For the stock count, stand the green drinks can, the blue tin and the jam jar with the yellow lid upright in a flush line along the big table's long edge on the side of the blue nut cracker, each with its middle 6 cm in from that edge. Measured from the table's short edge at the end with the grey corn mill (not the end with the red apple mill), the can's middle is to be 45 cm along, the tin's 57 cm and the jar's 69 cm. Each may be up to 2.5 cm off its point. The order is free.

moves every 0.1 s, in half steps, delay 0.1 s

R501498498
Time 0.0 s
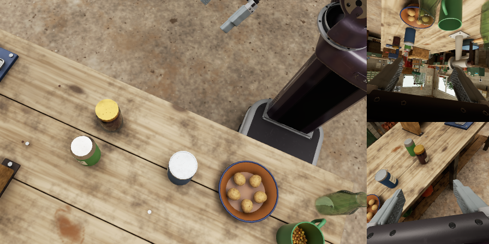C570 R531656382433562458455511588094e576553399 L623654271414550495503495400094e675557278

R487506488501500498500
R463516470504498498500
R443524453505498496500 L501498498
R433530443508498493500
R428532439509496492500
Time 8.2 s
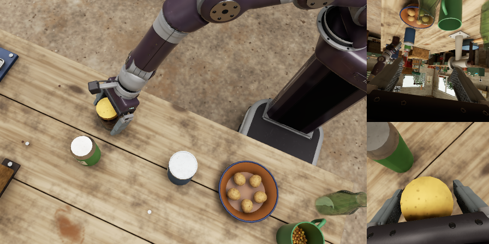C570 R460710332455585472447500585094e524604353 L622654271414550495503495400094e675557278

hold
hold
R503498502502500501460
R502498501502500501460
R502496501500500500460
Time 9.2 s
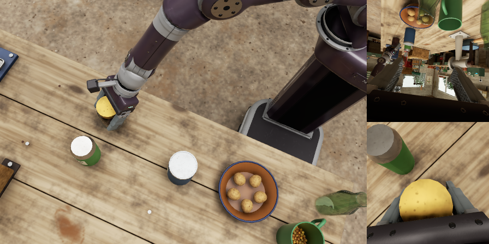C570 R462704333454584472448500585069e526597354 L622654271414550495503495400094e675557278

R576456539500504500500
R585484543500506500500
R571510538
R548526526501502498500
R526524515
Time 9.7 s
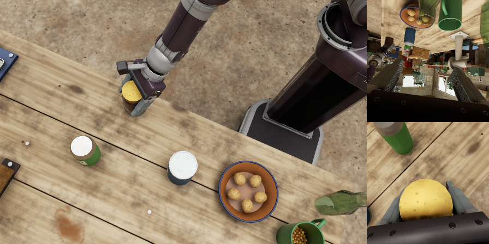C570 R479702342453584474451500587069e534591359 L623654271414550495503495400094e675557278

hold
hold
R504494501
hold
hold
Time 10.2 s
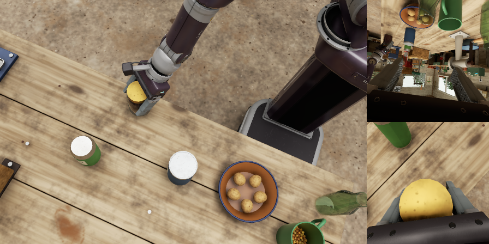C570 R480704343453584474451500587069e534592359 L623654271414550495503495400094e675557278

R504514501
R504530501
R504528501
R504516501
hold
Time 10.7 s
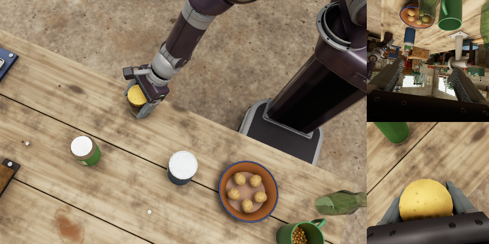C570 R480710343453584474451500587069e533598359 L622654271414550495503495400094e675557278

hold
hold
hold
R502500501500500500525
hold
hold
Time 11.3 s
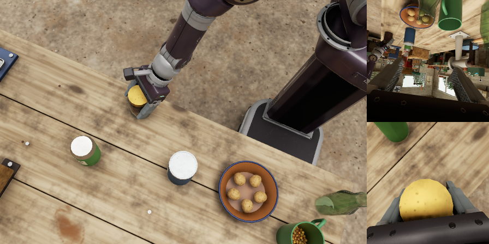C570 R480711343453584474451500587094e533598359 L622654271414550495503495400094e675557278

hold
R503482502
R506452502
R497434488
R476434462499500502500
